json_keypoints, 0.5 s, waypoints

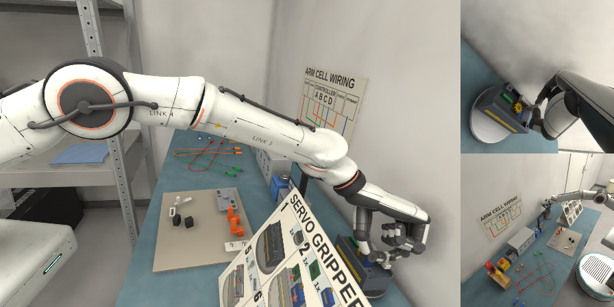R 911 184 100, 18 -42 -89, 98 17 12, 0, tips 25 51 154, 26 78 157, 9 64 89, -14 60 80, -31 59 73. Base. Camera 581 -190 518, -7 90 -44, 100 9 4
{"arm": {"points": [889.5, 234.6, 206.3, 901.6, 182.2, 98.5, 921.2, 185.6, 100.9], "thumb": [24.7, 51.3, 154.4], "index": [26.3, 77.8, 156.6], "middle": [9.2, 63.6, 88.8], "ring": [-14.1, 60.2, 80.1], "little": [-30.9, 59.2, 72.8]}, "base": [0.0, 0.0, 0.000]}

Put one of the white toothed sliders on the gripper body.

{"arm": {"points": [890.2, 234.6, 195.2, 902.0, 182.2, 87.4, 921.5, 185.6, 89.8], "thumb": [25.4, 56.4, 152.4], "index": [27.1, 73.1, 154.4], "middle": [9.2, 63.6, 88.7], "ring": [-14.7, 60.0, 80.5], "little": [-30.3, 59.0, 73.0]}, "base": [0.7, -0.5, 0.000]}
